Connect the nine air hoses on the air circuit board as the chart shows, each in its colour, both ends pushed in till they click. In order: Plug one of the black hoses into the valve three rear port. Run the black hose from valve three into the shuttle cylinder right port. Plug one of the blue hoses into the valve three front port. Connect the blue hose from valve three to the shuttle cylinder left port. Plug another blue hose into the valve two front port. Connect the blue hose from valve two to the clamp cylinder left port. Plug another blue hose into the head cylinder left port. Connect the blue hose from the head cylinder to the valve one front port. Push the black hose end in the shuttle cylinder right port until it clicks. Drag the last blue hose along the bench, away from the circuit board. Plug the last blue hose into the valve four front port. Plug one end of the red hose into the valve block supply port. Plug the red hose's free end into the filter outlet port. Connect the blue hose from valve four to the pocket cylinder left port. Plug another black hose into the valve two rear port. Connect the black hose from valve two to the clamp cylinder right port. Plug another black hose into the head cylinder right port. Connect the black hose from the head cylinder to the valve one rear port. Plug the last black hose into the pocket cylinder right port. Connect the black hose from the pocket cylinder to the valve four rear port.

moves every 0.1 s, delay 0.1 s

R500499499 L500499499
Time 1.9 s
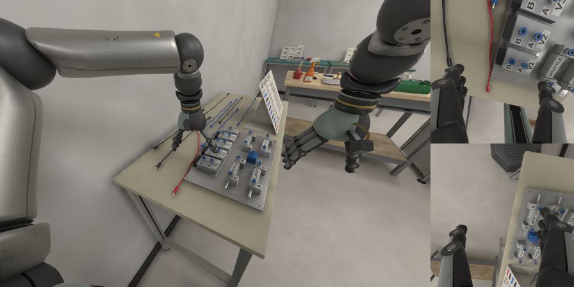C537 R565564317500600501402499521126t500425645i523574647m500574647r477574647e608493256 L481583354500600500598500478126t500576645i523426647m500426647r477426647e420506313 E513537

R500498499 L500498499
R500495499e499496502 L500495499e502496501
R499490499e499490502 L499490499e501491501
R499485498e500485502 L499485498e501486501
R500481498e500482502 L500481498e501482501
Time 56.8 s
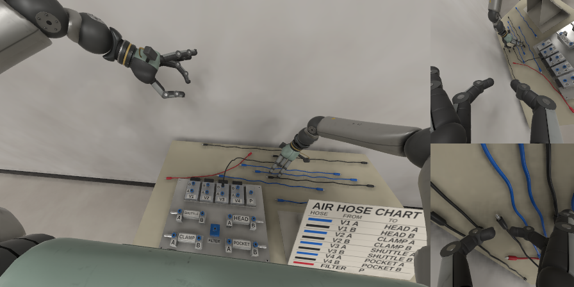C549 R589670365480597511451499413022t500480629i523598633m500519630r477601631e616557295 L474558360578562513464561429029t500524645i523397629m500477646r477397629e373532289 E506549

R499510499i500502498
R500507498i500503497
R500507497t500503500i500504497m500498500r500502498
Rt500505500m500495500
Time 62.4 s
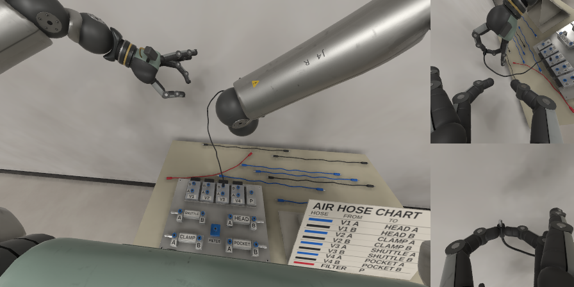C549 R517571375502525597473593476006t500487630i523587641m500510631r477584643e564497298 L475558360578561513464561429029t500524645i523397629m500477646r477397629e373532289 E506549

B478500500
B464500500
B453501499
B445501499
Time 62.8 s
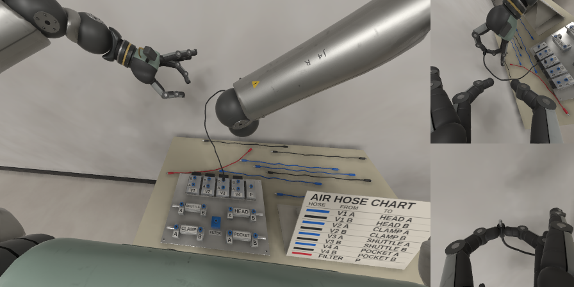C549 R517572374502526597473593476006t500487630i523587641m500510631r477584643e564496297 L475558359578562513464561429029t500524645i523397629m500477646r477397629e373531288 E506549

B440500500
B437500500
B438501499
B443501499
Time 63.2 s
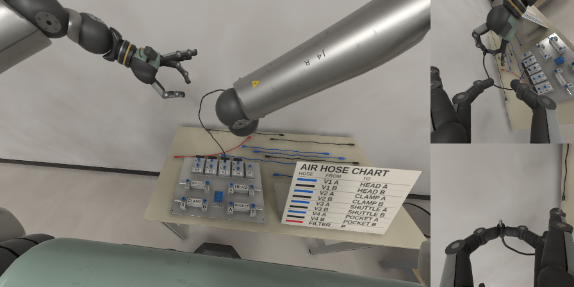C549 R517571375502525597473593477006t500487630i523587641m500510631r477584643e564497301 L475558360578561513464561430029t500524645i523397629m500477646r477397629e374532292 E506549

B450500500
B458500500
B470500500
B483500500
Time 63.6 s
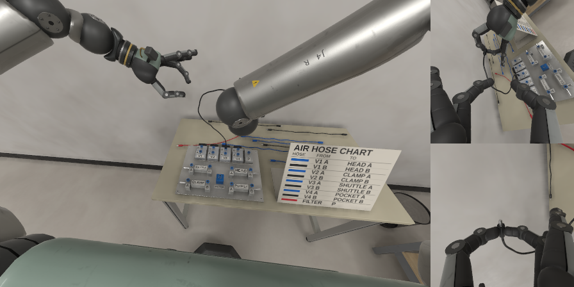C549 R517571376502525597473593477006t500487630i523587641m500510631r477584643e565497301 L475557361578561514464561430029t500524645i523397629m500477646r477397629e374532292 E506549

hold
hold
hold
hold
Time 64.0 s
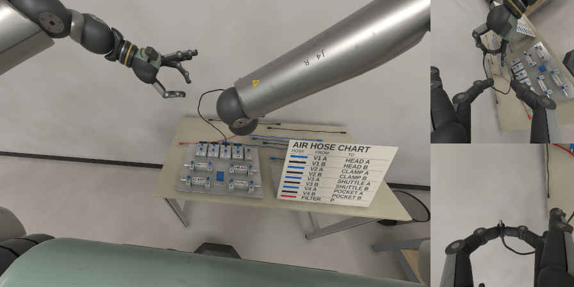C549 R517572376502525597472593476006t500487630i523587641m500510631r477584643e564497298 L475558361578562513464561429029t500524645i523397629m500477646r477397629e374531289 E506549

R500496494
hold
hold
hold
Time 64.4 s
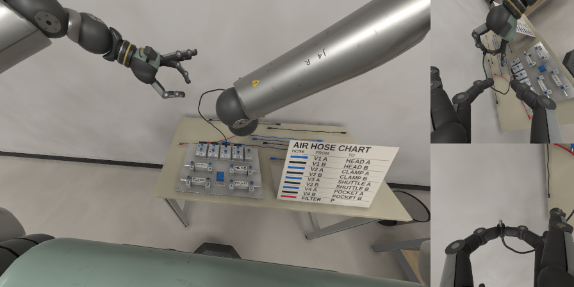C549 R517571375502525597473593477006t500487630i523587641m500510631r477584643e564497298 L475557360578561514464561430029t500524645i523397629m500477646r477397629e373532289 E506549

hold
hold
L501498497
R500498496
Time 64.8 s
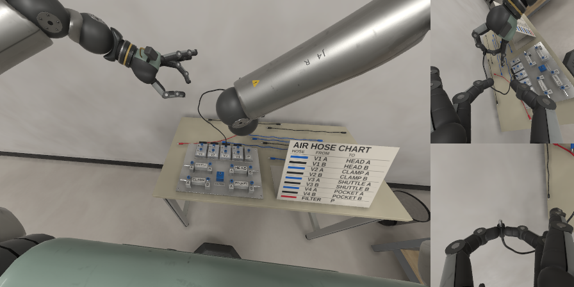C549 R517571375502525597472593476006t500487630i523587641m500510631r477584643e564497297 L475558360578562513464561429029t500524645i523397629m500477646r477397629e373531289 E506549

L501498498
R501499498 L503499501498499500500
L507499504494498501500
L512498508488496501500
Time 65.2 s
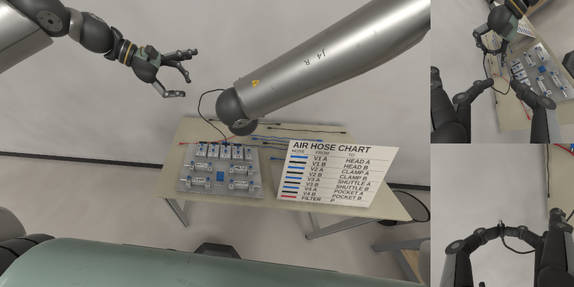C549 R517571375502525597473593476006t500487630i523587641m500510631r477584643e564497298 L475557361578562513465559428029t500524645i523397629m500477646r477397629e374531290 E506549

L516497512482494501500
L519496514478492502500
L521495516477491503500
L522495516477490503500
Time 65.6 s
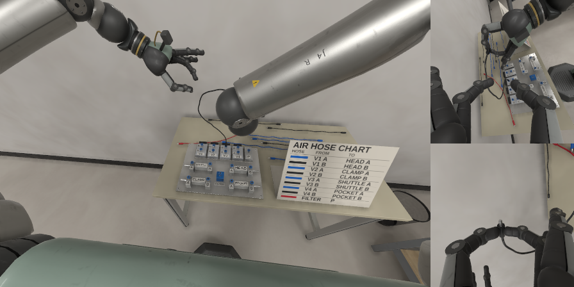C549 R517571375502525597473593476006t500487630i523587641m500510631r477584643e564497298 L482557367575566502471536411029t500524645i523397629m500477646r477397629e383527299 E506549

L521496516477490503500
L520496516477490503500
L521496516477490503500
L522498514480490503500e551486518
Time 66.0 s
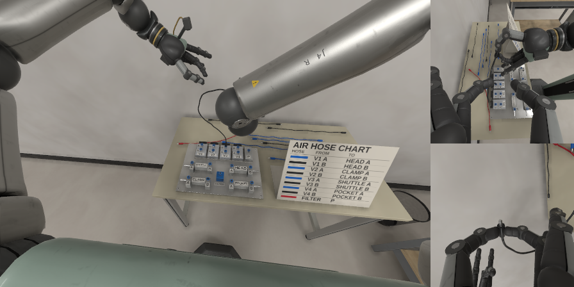C549 R517571375502525597473593476006t500487630i523587641m500510631r477584643e564497298 L490555374573567489485501401029t500524645i523397629m500477646r477397629e401521311 E506549

L522501511482491503500e548489514
L522506506487493502500
L523512500493496502500
L522517496497498501500
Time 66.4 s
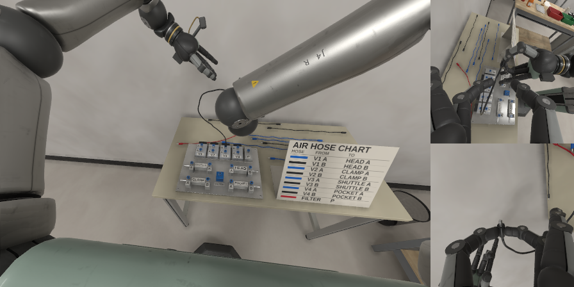C549 R517571375502525597472593476006t500487630i523587641m500510631r477584643e563497297 L499557379572567482497477403029t500524645i523397629m500477646r477397629e419517317 E506549

L520516494
L514513494
L509508495500500500500
L505503497
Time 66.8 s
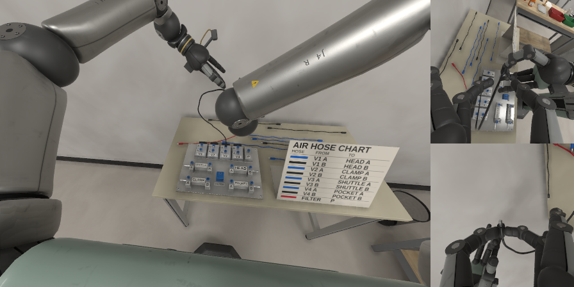C549 R517571375502525597473593476006t500487630i523587641m500510631r477584643e564497297 L507564377572567481498475403029t500524645i523397629m500477646r477397629e421523320 E506549

L503501497
hold
hold
hold
hold
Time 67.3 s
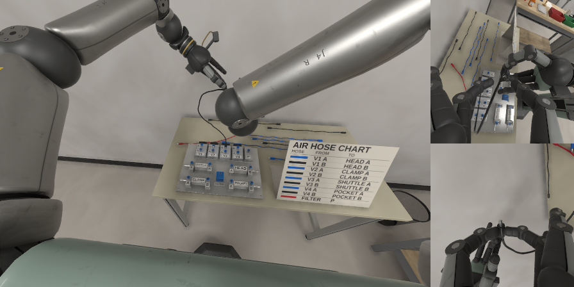C549 R517571375502525597473593476006t500487630i523587641m500510631r477584643e564497297 L507564377572567481498475403029t500524645i523397629m500477646r477397629e421524320 E506549

hold
L501499497
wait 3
L504501497
L507504496
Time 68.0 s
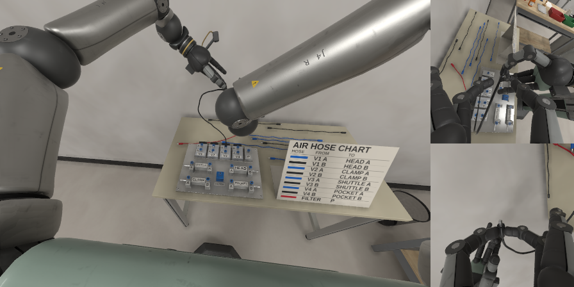C549 R517571375502525597473593476006t500487630i523587641m500510631r477584643e564497297 L508564377572567481498475403029t500524645i523397629m500477646r477397629e421524320 E506549

L511507495
L513508495
L513509495
L512508495
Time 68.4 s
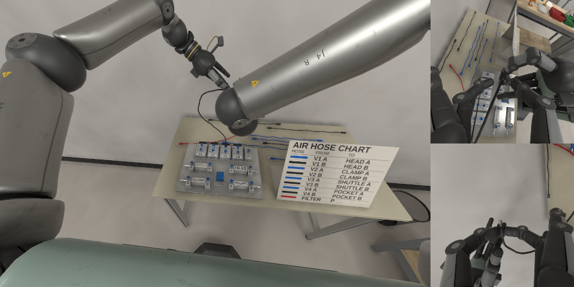C549 R517571375502525597473593476006t500487630i523587641m500510631r477584643e564497297 L512567376572567481498475403029t500524645i523397629m500477646r477397629e422527321 E506549

L509506496
L505503497
L503501497
hold
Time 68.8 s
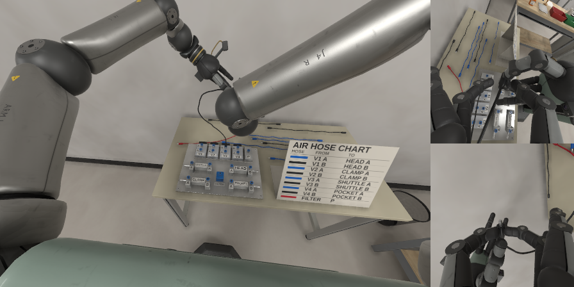C549 R517571375502525597472593476006t500487630i523587641m500510631r477584643e564497297 L515570375572567481498475403029t500524645i523397629m500477646r477397629e422529322 E506549

hold
L500500498t500499500m500501500
Lt500495500m500505500
hold
Lm500505500
Lt500495500m500505500
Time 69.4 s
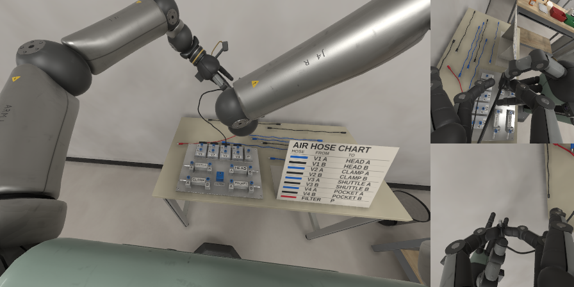C549 R517571375502525597473593476006t500487630i523587641m500510631r477584643e564497297 L515570375572567481498475403023t500521645i523397629m500480647r477397629e422529322 E506549

Lt500495500m500505500
Lm500505500
Lt500495500m500505500
Lt500495500m500505500
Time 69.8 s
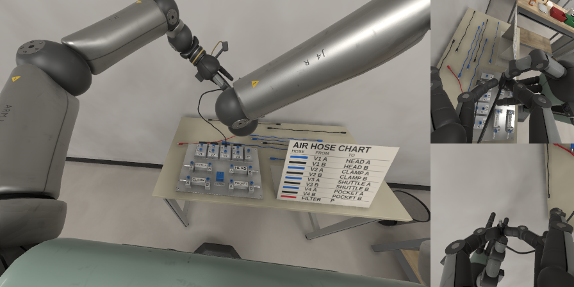C549 R517571375502525597473593476006t500487630i523587641m500510631r477584643e564497297 L515570375572567481498475403015t500517645i523397629m500485647r477397629e422529322 E506549

Lt500495500m500500499
Lt500499499m500502499
Lt500493497i500502502m500512495r500502502
Lt500488494i500506505m500521491r500506505
Lt500483492m500527487
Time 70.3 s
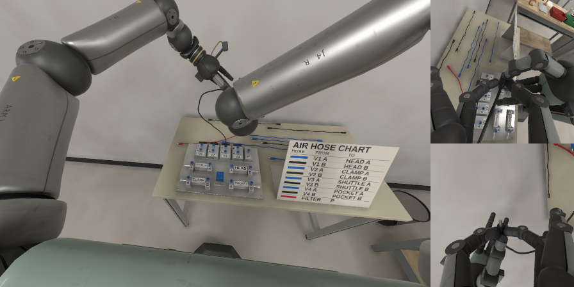C549 R517571375502525597472593476006t500486630i523587641m500510631r477584643e564497297 L515570375572567481498475403009t500514645i523398630m500488646r477398630e422529322 E506549

Lt500486494i500506505m500521490r500506505
Lt500491496i500506505m500513494r500506505
Rt500513491m500480486r500504498 Lt500493498i500506505m500511496r500506505
Rt500505497m500492496r500501499 Li500507505r500507505
